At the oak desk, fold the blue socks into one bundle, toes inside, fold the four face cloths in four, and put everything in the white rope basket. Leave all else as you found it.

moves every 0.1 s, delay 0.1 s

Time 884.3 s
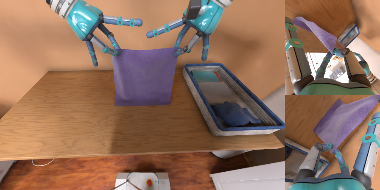C548 R525538325463592512499487599000t500494622i598500606m500507621r402500606e609482285 L478537327562578511500486599000t500506622i598500607m500493622r401500606e386471286 E500548

hold
hold
hold
R501502502501500500500 L501501502
R501505506 L501504506501500500500
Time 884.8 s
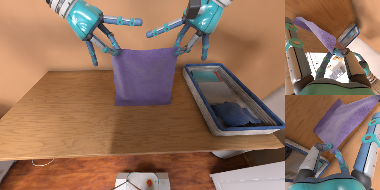C548 R525538326463592512499487599000t500494622i598500606m500507621r402500606e608482286 L478537327562578511500486599000t500506622i598500607m500493622r401500606e386471286 E500548

R501508510502500500500 L501507510502500500500
R501509513503500500500 L501510513503500500500
R501512515503500500500 L501513516503499500500
R501514517503500500500 L501514518503499500500
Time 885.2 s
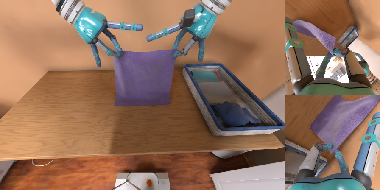C548 R525542331463592515499483599000t500494622i598500606m500507621r402500606e607484286 L479541332562578513500483599000t500506622i598500607m500493622r401500606e389474287 E500548

R501515518503500500500 L501514518503500500500
R500515518503500500500 L501514518503500500500
R501514518503500500500 L501514518503500500500
R501514518503500500500e489505504 L500515518503500500500
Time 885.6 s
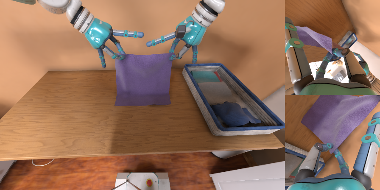C548 R525549339463591519499479598000t500494622i598500606m500507621r402500606e603488287 L479548340562577517500479598000t500506622i598500607m500493622r401500606e393480289 E500548

R501515518 L500515519
R500515518502501500500 L500515518502499500500
R500513516502501500500 L500513516503499500500
R500511513502500500500 L500511514
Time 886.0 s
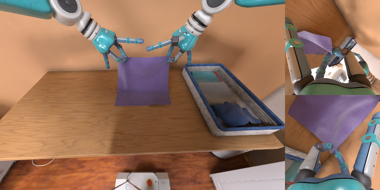C548 R526557348463590522500477597000t500494622i598500606m500507621r402500606e598491288 L479555349562576519499476597000t500506622i598500607m500493622r401500606e399488290 E500548

R500508510502500500500 L501508510502500500500
R500506507 L500506507
R500502503 L500502503
hold
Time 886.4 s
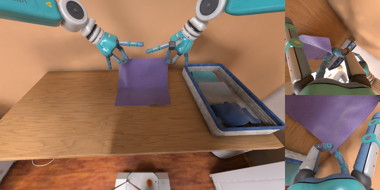C548 R526561352463590523500475597000t500494622i598500606m500507621r402500606e594494289 L479559353562576521499474597000t500506622i598500607m500493622r401500606e403492290 E500548

hold
R500498499
hold
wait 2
R500499497502500500500 L500499496501501501500
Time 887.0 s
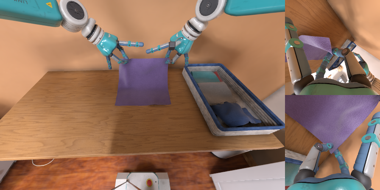C548 R526561352463590523500475597000t500494622i598500606m500507621r402500606e594494289 L479559353562576521499474597000t500506622i598500607m500493622r401500606e404492290 E500548

R500501494503500499500 L500501493503503502500
R500503492504500498500 L501502490505504503500
R500504490505501498500 L501503487505505504500
R500505488506501497500 L500504484506505505500
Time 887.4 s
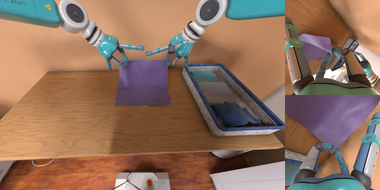C548 R526562350465589528499470595000t500494622i598500606m500507621r402500606e595494288 L479560350560577522505469595000t500506622i598500607m500493622r401500606e402492290 E500548

R500506486507501497500 L501506482507506505500
R500507484507500496500 L501506482508506506500
R500507484507500496500 L500506482508506507500
R500508484507501495500 L500507482508506507500
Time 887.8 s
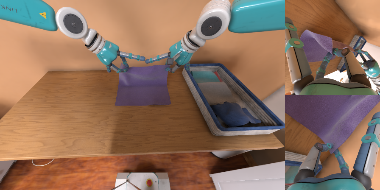C548 R526565344470588537498461592000t500494622i598500606m500507621r402500606e599496286 L479563343555580525516460590000t500506622i598500607m500493622r401500606e400488290 E500548

R500508484506501495500 L500508482507506507500
R500508484506501496500e502508495 L500509482507506507500
R500508484507501496500 L500509483508506506500
R500509484507501496500 L500509484508506505500
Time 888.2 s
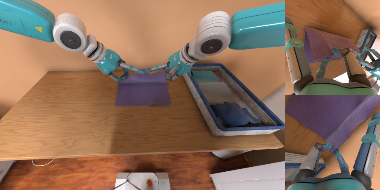C548 R526570337477585547496451587000t500494622i598500606m500507621r402500606e600501283 L479568335549582530530452582000t500506622i598500607m500493622r401500606e399488290 E500548

R500510484506501496500 L500509484508505504500
R500510484506501496500 L500510484508504504500e495516492
R499510484506501496500 L500510485509504504500e495517491
R500511485506501496500 L501510485509505503500
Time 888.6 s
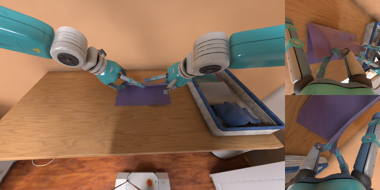C548 R526574331482582554495444583000t500494622i598500606m500507621r402500606e600506280 L479573330546581536538445575000t500506622i598500607m500493622r401500606e397493287 E500548

R500511485506501497500 L501511485509505503500
R500511485505501497500 L500511485508503503500
R500511486504502496500 L500511486507501503500
R500511488504502497500 L501511488507500502500e497528481
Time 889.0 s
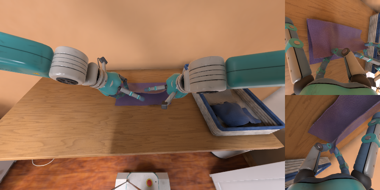C548 R526579325487578561493438578000t500494622i598500606m500507622r402500606e599512276 L479578323545578543545439565000t500506622i598500607m500493622r401500606e395501282 E500548

R500510490503501498500 L502509489506499501500e497537472
R500507492502501498500 L504505491505500501500e499546461
R500505493502501498500 L500504495504500501500e501548454
R500502496501500499500 L496503498502499501500e501531468
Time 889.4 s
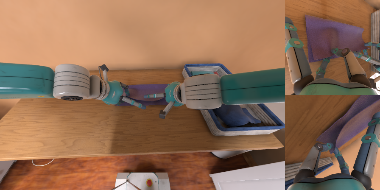C548 R526584322491576564492435576000t500494622i598500606m500507622r402500606e597517273 L481582319543576549546435560000t500506622i598500607m500493622r401500606e394517270 E500548

L496501499
hold
R500499500
hold
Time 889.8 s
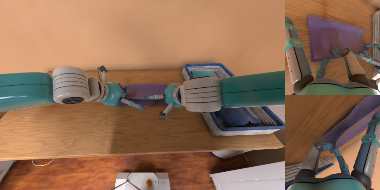C548 R526584321491576565492435575000t500494622i598500606m500507622r402500606e597518273 L479583319542576550546435560000t500506622i598500607m500493622r401500606e394524262 E500548

hold
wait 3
L500499499
R500499498
R500499497 L500499497499502501500
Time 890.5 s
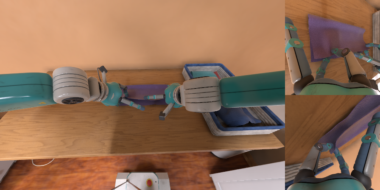C548 R526584321491576565492435575000t500494622i598500606m500507622r402500606e597518273 L479583319542576550546434560000t500506622i598500607m500493622r401500606e394524262 E500548

R500499496 L500499495498503501500
R501499495 L500498496498503501500
L500498497498502500500
R500498498 L500498498499501500500
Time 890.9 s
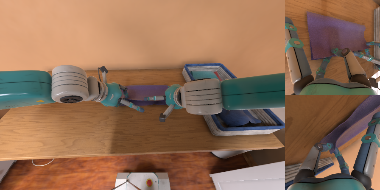C548 R526584320492576565492435575000t500494622i598500606m500507622r402500606e597518272 L479583318543577547549437560000t500506622i598500607m500493622r401500606e393523264 E500548

Re499497502
hold
hold
hold
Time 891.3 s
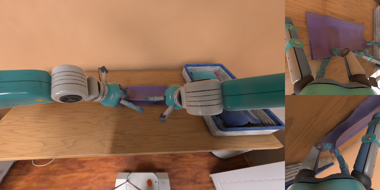C548 R524586319491576565491435575000t500494622i598500606m500507622r402500606e595519273 L477584317543578546549437560000t500506622i598500607m500493622r401500606e392524263 E500548

hold
Rt500494502m500509500
hold
Rm500509500
Rm500512501
Rt500499500m500513502
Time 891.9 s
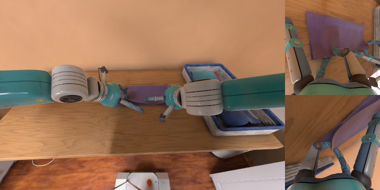C548 R526584319491576565492435575011t500489623i598500606m500514621r402500606e597518273 L479583317543578546550437560000t500506622i598500607m500493622r401500606e393523264 E500548

Rm500514502
hold
hold
hold
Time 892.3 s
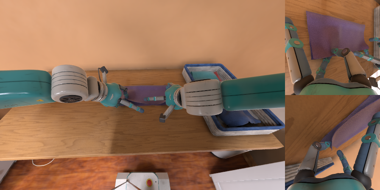C548 R526584319491576565492435575026t500488623i598500606m500527623r402500606e597518273 L479583317543578546550437560000t500506622i598500607m500493622r401500606e393523264 E500548

hold
Lt500506500m500496501
Lt500515500
Lt500516500
Lt500519501m500497501
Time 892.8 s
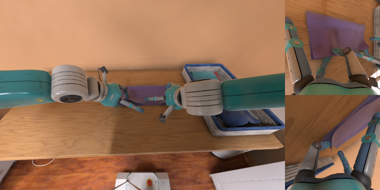C548 R526584319491576565492435575028t500488623i598500606m500530623r402500606e597518273 L479583317543578546550437560006t500511622i598500607m500491622r401500606e393523264 E500548

hold
hold
hold
hold
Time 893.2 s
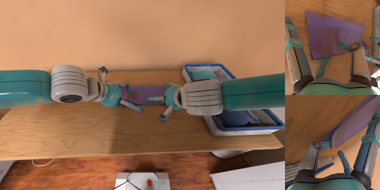C548 R526584319491576565492435575028t500488623i598500606m500530623r402500606e597518273 L479583317543578546550437560028t500529623i598500607m500488623r401500606e393523264 E500548

hold
R500498494 L499498493499502501500
R500497488 L498497487497503502500
R501494483 L496493483495504502500
R502489482 L494488482494505503500
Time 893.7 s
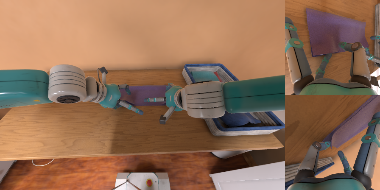C548 R526584317491576565492435575028t500488623i598500606m500530623r402500606e598518272 L479583315543579544552439560028t500529623i598500607m500488623r401500606e392522264 E500548

R502480483 L491479484494504502500
R501472485e508492504 L488472486493502501500
R500473490498496497500 L486472490493499501500
R500477496495493494500 L486475493492497502500
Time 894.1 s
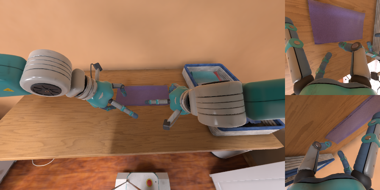C548 R527576310491576565492435575028t500488623i598500606m500530623r402500606e601517271 L475575308543584534557446563028t500529623i598500607m500488623r401500606e386515266 E500548

R499479501493491492500 L486478495492496502500
R497481503493489491500 L485479495493495501500
R496482504493488491500 L483481496493494501500
R495483504492488491500 L483482496493494501500
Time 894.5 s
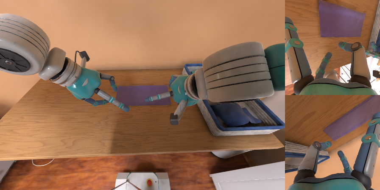C548 R526567310492582556474444578028t500488623i598500606m500530623r402500606e601508278 L468565305539588527553455572028t500529623i598500607m500488623r401500606e380508267 E500548

R495484505492488490500 L484483496493494501500
R494486505492488490500e488477517 L483484496492495501500
R493488506492488491500e487478516 L482484497492495501500
R493491506492489491500e486482514 L483485497493495501500
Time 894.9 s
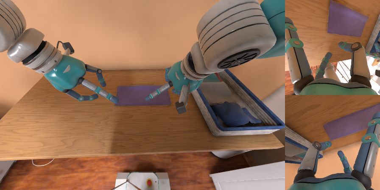C548 R524561312495589545453458578028t500488623i598500606m500530623r402500606e598498285 L461558303536591520547464581028t500529623i598500607m500488623r401500606e375501267 E500548

R493494505493488491500e486486511 L484486497494495501500
R493496505493487492500e487488509 L484487497495496502500
R493498505494486495500e490489507 L484487496497499502500
R492498505494485497500e492491506 L484487496499501502500
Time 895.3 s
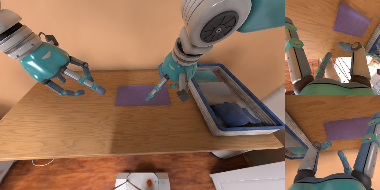C548 R521559314499594534434474571028t500488623i598500606m500530623r402500606e592492290 L454552302532594514542473587028t500529623i598500607m500488623r401500606e371495266 E500548

R492498505494485497500 L484488496500502503500
R490499506495485497500 L485488496500503503500
R489499506495484497500 L485488496500503503500
R489499506494484497500 L484489496500503502500
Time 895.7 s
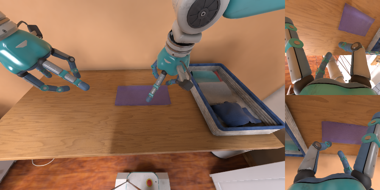C548 R517559317497597525419483556028t500488623i598500606m500530623r402500606e588488293 L447547301529595512545475586028t500529623i598500607m500488623r401500606e366489263 E500548

R488499506494485497500 L485489496500503502500
R487499506495485497500 L485489496501502503500
R487499507495484498500 L485490496501502503500
R486500507494484498500 L485490496500503503500
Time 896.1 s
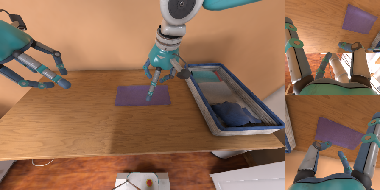C548 R511559320497599514406492533028t500488623i598500606m500530623r402500606e580486295 L439542299526596512549477584028t500529623i598500607m500488623r401500606e362482259 E500548

R485500507494484497500 L485491496500503502500
R485500507495485497500 L485492497500502502500
R485500506495486497500 L487493497500502502500e495488493
R487499506496488498500 L489493497501502502500e496488494
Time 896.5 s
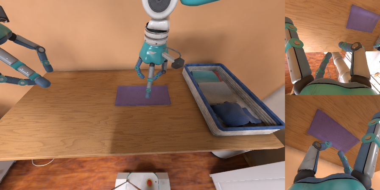C548 R506560323498600505401497514028t500488623i598500606m500530623r402500606e572486296 L433539298523597510553478582028t500529623i598500607m500488623r401500606e359478256 E500548

R490499505497491499500 L491495497501502502500
R493500503498493499500 L494497498
R496499501499496499500 L497497499
hold
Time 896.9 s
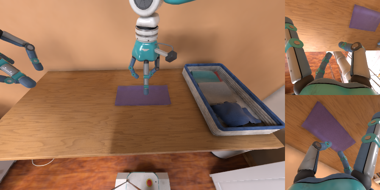C548 R501560325500600500400500499028t500488623i598500606m500530623r402500606e564486296 L429537297521597511556479580028t500529623i598500607m500488623r401500606e358474253 E500548

hold
hold
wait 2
R501500500 L500499499
hold
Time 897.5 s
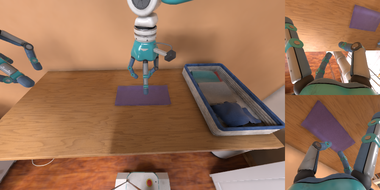C548 R501560325500600500400500498028t500488623i598500606m500530623r402500606e564486296 L429537297521597511556479580028t500529623i598500607m500488623r401500606e358474253 E500548

hold
hold
Rt500483500
hold
Rt500485500
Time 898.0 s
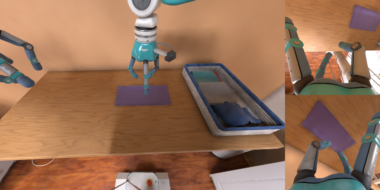C548 R501560325500600500400500498035t500481624i598500606m500530623r402500606e564486296 L429537297521597511556479580028t500529623i598500607m500488623r401500606e358474253 E500548

hold
hold
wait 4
R499502499
R499507499
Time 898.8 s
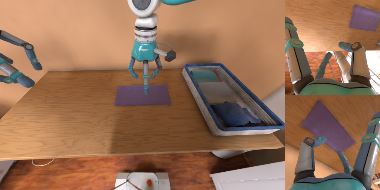C548 R501560325500600500400500498046t500471624i598500606m500530623r402500606e564487296 L429537297521597511556479580028t500529623i598500607m500488623r401500606e358474253 E500548

R499512500
R498516500
R497519500
R498521500
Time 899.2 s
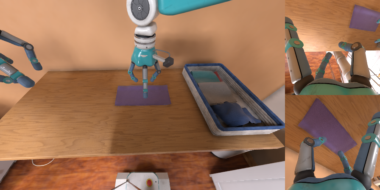C548 R500567325500600499400500498046t500471624i598500606m500530623r402500606e561491294 L429537297521597511556479580028t500529623i598500607m500488623r401500606e358474253 E500548

R498522500
R499523500
R499523499500499500500
R499522499
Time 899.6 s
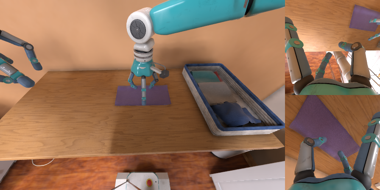C548 R500577326500600499400500498046t500471624i598500606m500530623r402500606e557497291 L429537297521597511556479580028t500529623i598500607m500488623r401500606e358474253 E500548

R499519499
R499517499
R500513499
R501509499
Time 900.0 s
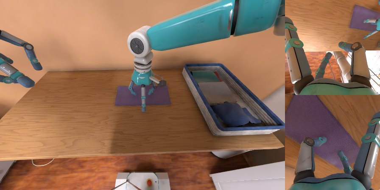C548 R499585326500600499400500497046t500471624i598500606m500530623r402500606e553501289 L429537297521597511556479580028t500529623i598500607m500488623r401500606e358474253 E500548

hold
hold
hold
Rt500509500m500491500
Rt500518500m500491502
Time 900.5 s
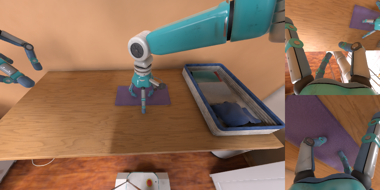C548 R499587326500600500400500497046t500471623i598500606m500530623r402500606e552502288 L429537297521597511556479580028t500529623i598500607m500488623r401500606e358474253 E500548

Rt500519499m500489500
R500503499t500521496m500487499
Rt500517494m500486497
Rm500486497
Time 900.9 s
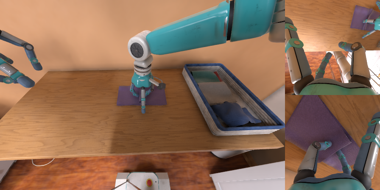C548 R499587326500600500400500497016t500490622i598500606m500520623r402500606e552502288 L429537297521597511556479580028t500529623i598500607m500488623r401500606e358474253 E500548

Rm500486496
Rm500486495
R503502499m500485494
Rm500485493
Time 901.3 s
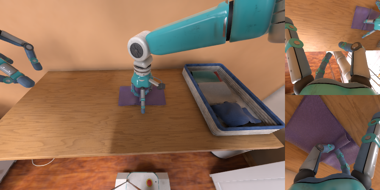C548 R499587326500600500400500497001t500498620i598500606m500512623r402500606e552502288 L429537297521597511556479580028t500529623i598500607m500488623r401500606e358474253 E500548

hold
hold
hold
R502498499e500496502
R502494499
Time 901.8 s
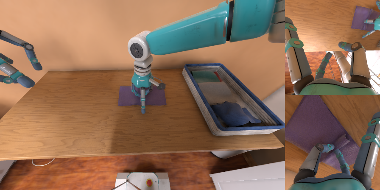C548 R499587326500600500400500497001t500497620i598500606m500511622r402500606e552502288 L429537297521597511556479580028t500529623i598500607m500488623r401500606e358474253 E500548

R500489499
R500483499
R500479499
R500478499
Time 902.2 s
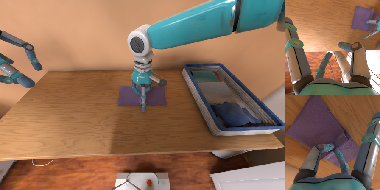C548 R499582326500600500400500497001t500496621i598500606m500510623r402500606e554499290 L429537297521597511556479580028t500529623i598500607m500488623r401500606e358474253 E500548

R500477500
R500476500
R501475499
R501474499
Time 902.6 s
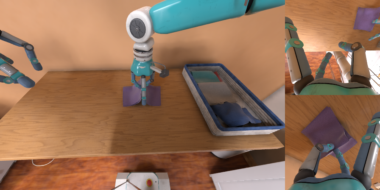C548 R499573326500600500400500497001t500496621i598500606m500510623r402500606e558494293 L429537297521597511556479580028t500529623i598500607m500488623r401500606e358474253 E500548

R502475499
R502476499
R503479499e506486505
R503482499
